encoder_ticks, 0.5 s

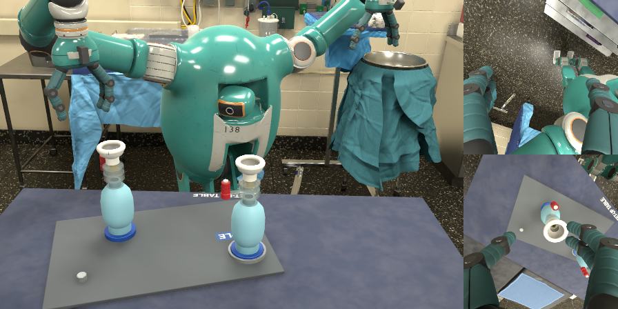R joints 116 105 -76 91 -70 115 89, 366 -488 316, 0 1 -100, -28 96 0, 72, tips 0 -45 145, 12 44 146, -12 44 146. L joints 41 123 12 111 -42 111 -51, 256 357 360, 0 -1 -100, 0 -100 1, 126, tips 0 75 145, 12 -74 147, -12 -74 147. Torso joints 467. Base. Camera 1297 -594 647, -81 39 -44, 43 91 1
3369,3241,1188,3080,1249,3357,3061,72,0,-45,145,12,44,146,-12,44,146,2511,3445,2187,3314,1567,3314,1465,126,0,75,145,12,-74,147,-12,-74,147,467,0,0,2048

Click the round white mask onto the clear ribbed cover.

done
